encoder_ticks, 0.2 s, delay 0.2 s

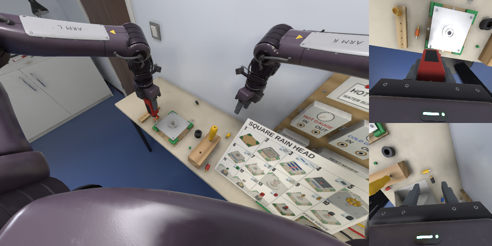R joints 117 29 -121 84 -75 25 -80, 552 -189 210, 0 0 -100, 67 -74 0, 50. L joints 126 38 -130 98 -70 25 -62, 506 233 207, -1 1 -100, -44 -90 -1, 42. Torso joints 783. Base. Camera 125 11 635, 58 9 -81, 16 -99 0
3377,2376,666,3005,1196,2329,1137,50,3476,2477,565,3163,1247,2330,1345,42,783,0,0,2048

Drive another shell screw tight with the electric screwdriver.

3377,2372,665,3000,1195,2331,1135,50,3464,2484,561,3167,1263,2317,1347,32,783,0,0,2048
